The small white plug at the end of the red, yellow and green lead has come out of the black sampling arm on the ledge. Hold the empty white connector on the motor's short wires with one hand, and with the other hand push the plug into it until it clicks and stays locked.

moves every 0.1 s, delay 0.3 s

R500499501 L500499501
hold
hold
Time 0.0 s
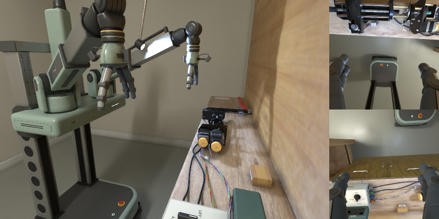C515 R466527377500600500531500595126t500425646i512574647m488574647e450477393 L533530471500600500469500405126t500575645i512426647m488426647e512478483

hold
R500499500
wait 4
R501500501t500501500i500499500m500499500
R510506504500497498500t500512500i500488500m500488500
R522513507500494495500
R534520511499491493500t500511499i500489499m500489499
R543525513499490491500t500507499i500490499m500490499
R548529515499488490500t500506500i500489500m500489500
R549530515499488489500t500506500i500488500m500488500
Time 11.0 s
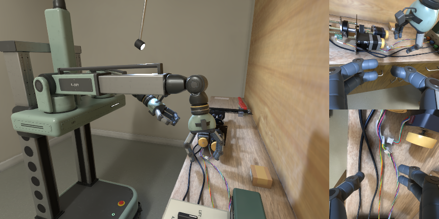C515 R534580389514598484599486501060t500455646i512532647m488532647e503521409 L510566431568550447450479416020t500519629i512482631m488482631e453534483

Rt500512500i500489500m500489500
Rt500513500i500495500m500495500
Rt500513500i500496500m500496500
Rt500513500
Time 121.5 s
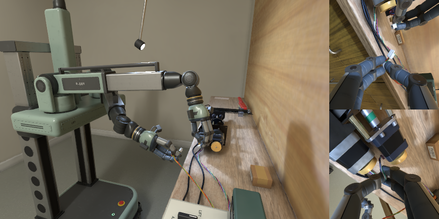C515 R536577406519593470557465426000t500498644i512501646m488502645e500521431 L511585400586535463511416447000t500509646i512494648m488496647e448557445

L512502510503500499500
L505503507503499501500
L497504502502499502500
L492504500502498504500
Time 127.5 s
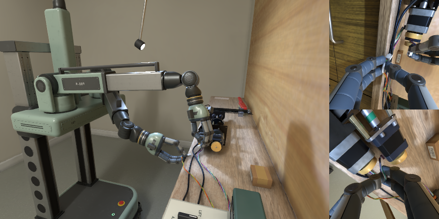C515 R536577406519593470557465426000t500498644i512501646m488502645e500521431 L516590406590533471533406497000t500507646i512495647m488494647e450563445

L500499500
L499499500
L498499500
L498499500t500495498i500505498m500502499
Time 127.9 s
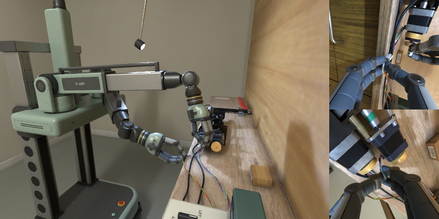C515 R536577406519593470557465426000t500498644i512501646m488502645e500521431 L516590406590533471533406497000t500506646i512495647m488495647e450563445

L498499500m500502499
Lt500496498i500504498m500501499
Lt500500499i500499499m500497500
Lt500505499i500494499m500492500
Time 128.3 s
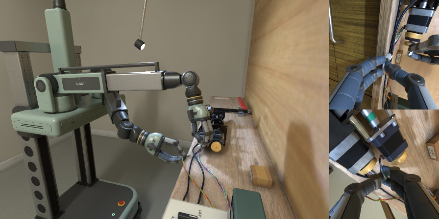C515 R536577406519593470557465426000t500498644i512501646m488502645e500521431 L516590406590533472533406497000t500506646i512495647m488497646e450563445

Lt500507499i500493499m500491500
Lt500508500i500492500
Li500495500
Lt500502500i500498500
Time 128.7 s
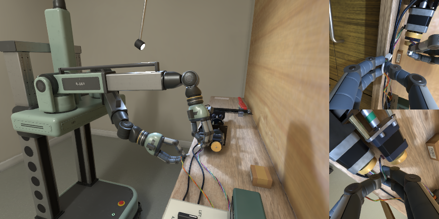C515 R536577406519593470557465426000t500498644i512501646m488502645e500521431 L515590406590533472533406497000t500508645i512493646m488493646e450563445

hold
Lt500499500
hold
hold
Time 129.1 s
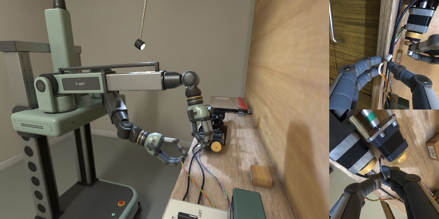C515 R536577406519593470557465426000t500498644i512501646m488502645e500521431 L515590406590533472533406497010t500514645i512487646m488488646e450563445

L501499501
L502499501
L503499501
hold
hold
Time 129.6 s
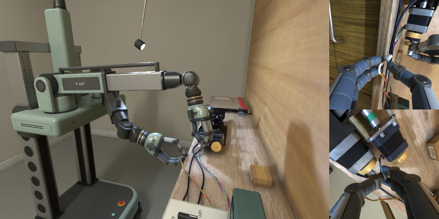C515 R536577406519593470557465426000t500498644i512501646m488502645e500521431 L515590406590533472533406497009t500513645i512487646m488488646e450563445

hold
L501498500
L501497500
L501496500
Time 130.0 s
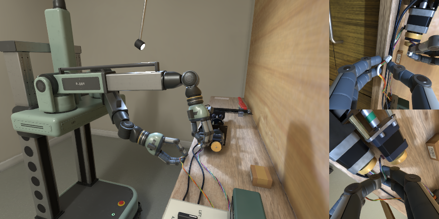C515 R536577406519593470557465426000t500498644i512501646m488502645e500521431 L516590406590533472533406497009t500513645i512487646m488488646e450563445

L500496500
L500496499
hold
hold
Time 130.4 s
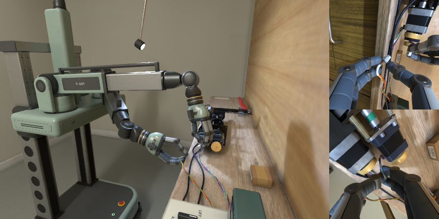C515 R536577406519593470557465426000t500498644i512501646m488502645e500521431 L516589406590533472533406497009t500513645i512487646m488488646e451562444

hold
hold
hold
hold
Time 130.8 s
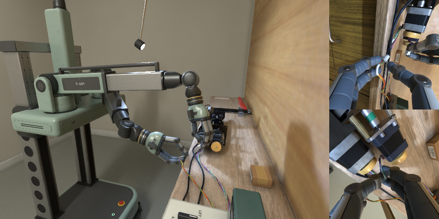C515 R536577406519593470557465426000t500498644i512501646m488502645e500521431 L516588405590533472533406497009t500513645i512487646m488488646e451562444

hold
L500499501498498497500
L499499501497496494500
L498500500495494490500
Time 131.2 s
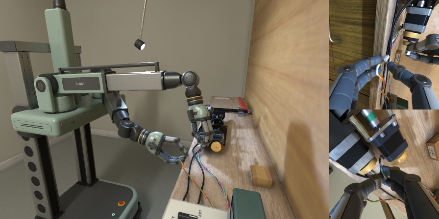C515 R536577406519593470557465426000t500498644i512501646m488502645e500521431 L516588405590533472533406497009t500513645i512487646m488488646e451562444

L498500500494493489500
L498500500494493488500
L498500500495494489500
L499500500496495491500
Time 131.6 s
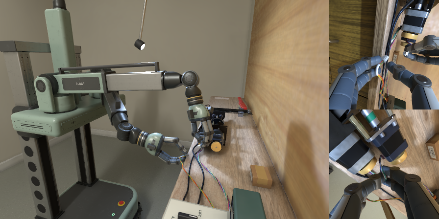C515 R536577406519593470557465426000t500498644i512501646m488502645e500521431 L516588406593526474528404501009t500513645i512487646m488487646e449565443

L499500500497496493500
Lm500501500
Lm500501501
Lm500501501
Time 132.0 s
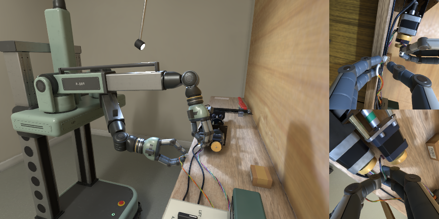C515 R536577406519593470557465426000t500498644i512501646m488502645e500521431 L516588406597512480514401509010t500513645i512487646m488487646e447572439

hold
hold
L501499500497500499500
L501500500494501498500
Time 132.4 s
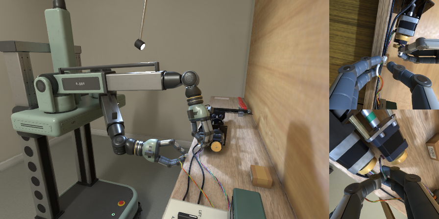C515 R536577406519593470557465426000t500498644i512501646m488502645e500521431 L515588406598509482511401511009t500513645i512487646m488487647e446574438

L500501499492501497500
L499502499491501496500t500496500i500504500m500506500
L499502499493501497500
L499502500495501498500t500496500i500504500m500506499
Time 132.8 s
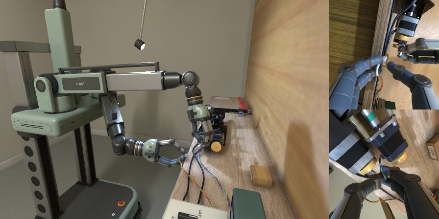C515 R536577406519593470557465426000t500498644i512501646m488502645e500521431 L515588405598507482510401513009t500513645i512487646m488489647e446575438

L500502500t500496500i500505500m500506499
L500502500499500499500t500496500m500506499
Lt500496500i500505500m500505500
L500501500t500495500i500505500
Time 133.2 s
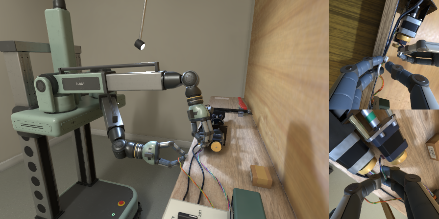C515 R536577406519593470557465426000t500498644i512501646m488502645e500521431 L515589405598502480506403522001t500510645i512490646m488494647e446578438

Lt500495500i500505500
Li500503500m500501500
Lt500495497i500503498m500505498
Lt500494497i500504498
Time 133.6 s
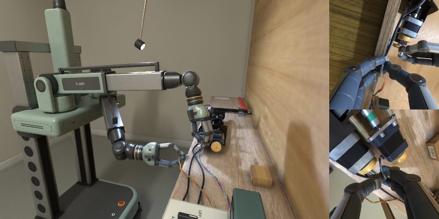C515 R536577406519593470557465426000t500498644i512501646m488502645e500521431 L515590405598501480505403523000t500507646i512495647m488498647e446580438

hold
hold
hold
hold
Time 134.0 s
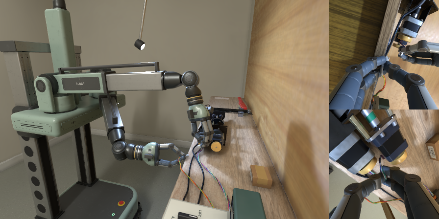C515 R536577406519593470557465426000t500498644i512501646m488502645e500521431 L515590405598501480505403523000t500506646i512496647m488500647e446580438

hold
hold
Lt500493497i500505498
hold
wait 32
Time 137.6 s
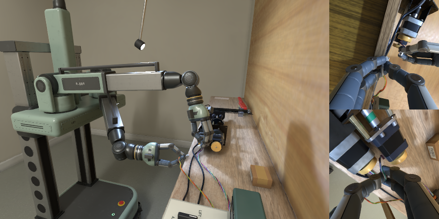C515 R536577406519593470557465426000t500498644i512501646m488502645e500521431 L515590405598501480505403523000t500506646i512496647m488501646e446580438

hold
hold
hold
hold
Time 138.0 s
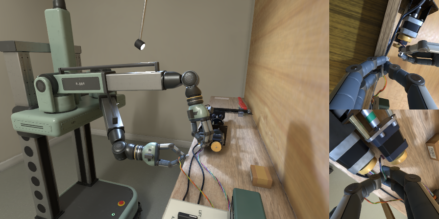C515 R536577406519593470557465426000t500498644i512501646m488502645e500521431 L515590405598501480505403523000t500506646i512496647m488501646e446580438

hold
hold
hold
hold
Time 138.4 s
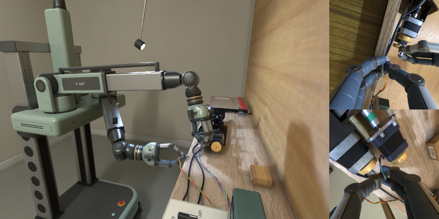C515 R536577406519593470557465426000t500498644i512501646m488501645e500521431 L515590405598501480505403523000t500506646i512496647m488501646e446580438

hold
hold
hold
hold
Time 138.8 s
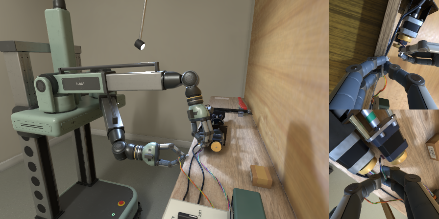C515 R536577406519593470557465426000t500498644i512501646m488501645e500521431 L515590405598501480505403523000t500506646i512496647m488501646e446580438

hold
hold
hold
hold
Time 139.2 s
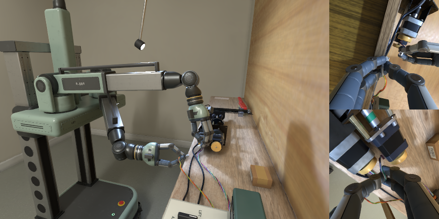C515 R536577406519593470557465426000t500498644i512501646m488501645e500521431 L515590405598501480505403523000t500506646i512496647m488501646e446580438

hold
hold
hold
hold
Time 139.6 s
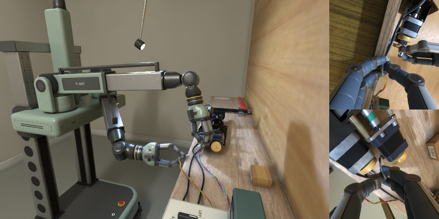C515 R536577406519593470557465426000t500498644i512501646m488501645e500521431 L515590405598501480505403523000t500506646i512496647m488501646e446580438

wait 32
L500498500
L500497500
L501494500
L501492500t500495498i500504498
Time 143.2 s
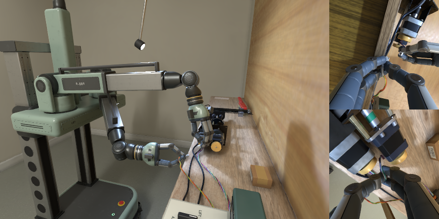C515 R536577406519593470557465426000t500498644i512501646m488501645e500521431 L515590405598501480505403523000t500506646i512496647m488501646e446580438

L502490500
Rt500509495m500492497 L502491500
Ri500491496 L502492500
Rt500510495
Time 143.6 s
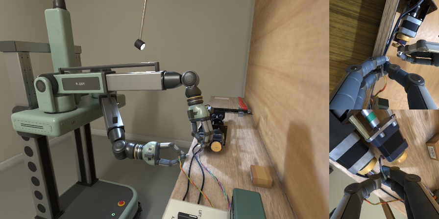C515 R536577406519593470557465426000t500498644i512501646m488501645e500521431 L515589405598501480505403523000t500506646i512495647m488501646e446579438

L501497500
Rt500508496i500493496m500493497
hold
hold
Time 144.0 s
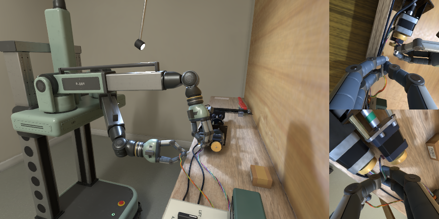C515 R536577406519593470557465426000t500497644i512500646m488501646e500521431 L516586405598501480506403523000t500506646i512495647m488501646e447576438

R500499501500499501500 L500497501500501500500
R500499501500499503500 L501495502501503499500
R500499500500498504500 L502492503501505499500
R500499500500497506500 L503491504502506498500
R500499500500496507500 L504491503502507498500
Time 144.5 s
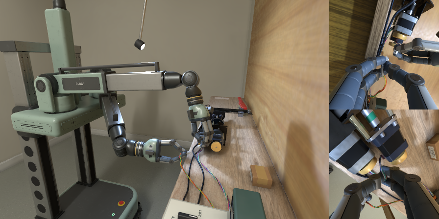C515 R536577406519594470558465426000t500497644i512500646m488501646e500521431 L516586404598501479506403523000t500506646i512495647m488501646e447576438

R500499500501495507500 L505491504503508498500
R500499500501495508500 L506492504503509498500
R500499500501495508500 L507494504503509498500
R500499500500496507500 L508496504502509498500
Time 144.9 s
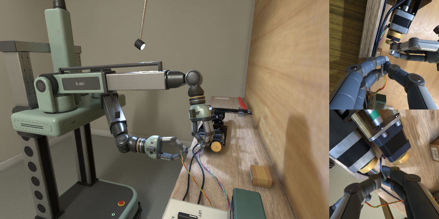C515 R536577406513595471563469429000t500497644i512500646m488501646e503520431 L517583405596499472505402520000t500506646i512495647m488501646e448575443

R500499501500497506500 L508498504502508498500
R500499501500498504500 L506499503502506498500
L505499503502505499500
L502499502501503499500t500495498
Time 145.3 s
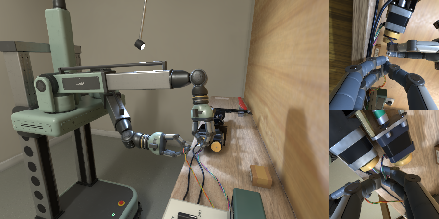C515 R536577406506596472569476432000t500497644i512500646m488501646e508519430 L520581406592498462505401516000t500506646i512495647m488501646e452573449

L501499501
hold
hold
L501498501500499502500
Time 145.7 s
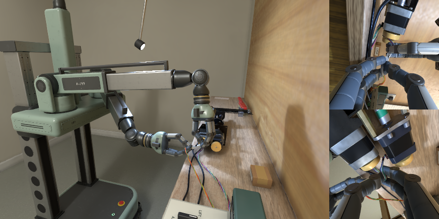C515 R536577406504596472571478433000t500497644i512500646m488501646e509519430 L521581407590498457504401514000t500506646i512495647m488501646e454573453

L502496500501499503500
L502495500501499504500
L502495500501499504500
L502497500501499503500
hold
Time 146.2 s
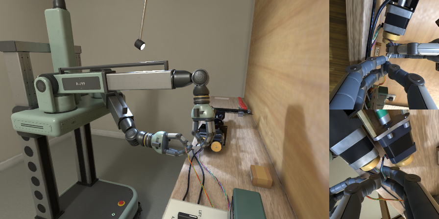C515 R536577406504596472571478433000t500497644i512500646m488501646e509519430 L522581407590499457506401514000t500506646i512495647m488501646e455572453

L501499500
hold
hold
hold
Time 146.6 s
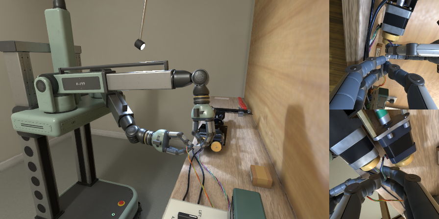C515 R536577406504596472571478433000t500497644i512500646m488501646e509519430 L522580407591503458509401512000t500506646i512495647m488501646e455570452

L500498501
L501498501
hold
hold
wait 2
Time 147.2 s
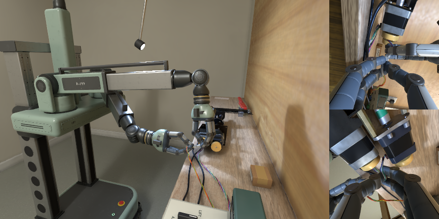C515 R536577406504596472571478433000t500497644i512500646m488501646e509519430 L523580407591503458509401512000t500506646i512495647m488501646e455569452

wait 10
L500499500
hold
L500498499
hold
hold
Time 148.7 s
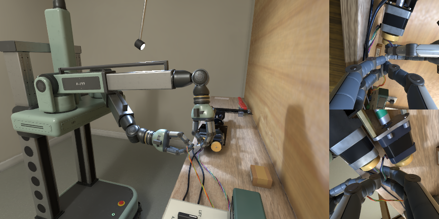C515 R536577406504596472571478433000t500497644i512500646m488501646e509519430 L523580407591503458509401512000t500505646i512495647m488501646e455569452

L500498500
hold
hold
hold
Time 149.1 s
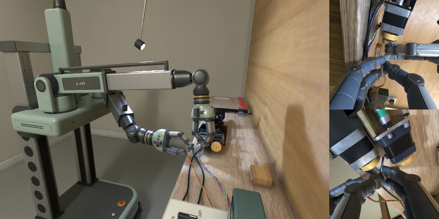C515 R536577406504596472571478433000t500497644i512500646m488501646e509519430 L523580406591503458509401512000t500505646i512495647m488501646e455569452

L501499500
hold
hold
hold
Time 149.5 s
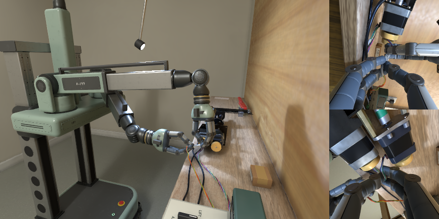C515 R536577406504596472571478433000t500497644i512500646m488501646e509519430 L523580406591503458509401512000t500505646i512495647m488501646e455569452

hold
Rt500509496 L500499501500501499500
Rt500509495i500492496 L500499502500503498500
L501500502500504496500
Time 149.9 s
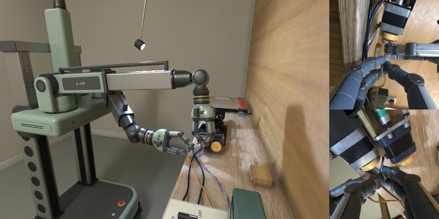C515 R536577406504596472571478433000t500497644i512500646m488501646e509519430 L523580406591503458509401512000t500505646i512495647m488501646e455569452

L501501502500504495500
Rt500508496 L501501502500504495500
Ri500493497 L501500502501504495500
L501500501501504495500
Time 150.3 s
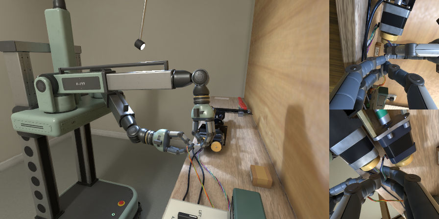C515 R536577406504596472571478433000t500497644i512500646m488501646e509519430 L523580407590501456507401512000t500505646i512495647m488501646e456570453

L501500501500503496500
L501500501500502498500
L501499501500501499500
hold
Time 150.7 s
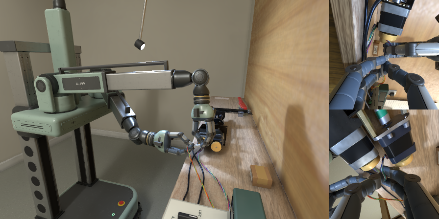C515 R536577406504596472571478433000t500497644i512501646m488501646e509519430 L523580407587496451501401511000t500505646i512495647m488501646e457573456

hold
hold
Rt500512494i500490495m500491496
R499500500t500514492i500488493m500489494
Rt500516490i500486492m500487493 L501498500
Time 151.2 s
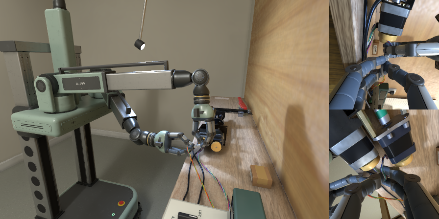C515 R536577406504596472571478433000t500497644i512501646m488501646e509519430 L523580407587494450500401511000t500505646i512495647m488501646e458574457

Rt500514492i500488494m500489494
Rt500516491i500487493m500487494 L502498500
Rt500518490i500485492m500485493
Rt500520488i500483491m500483492
Rm500483491 Lt500495498i500506498
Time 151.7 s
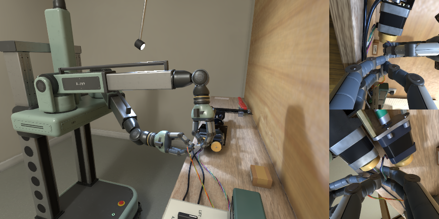C515 R536577406504596472571478433000t500498644i512500646m488501645e509519430 L523580407587494450500401511000t500505646i512495647m488501646e458574457

hold
hold
R498499501 L501498500500500501500
L502498500500500502500
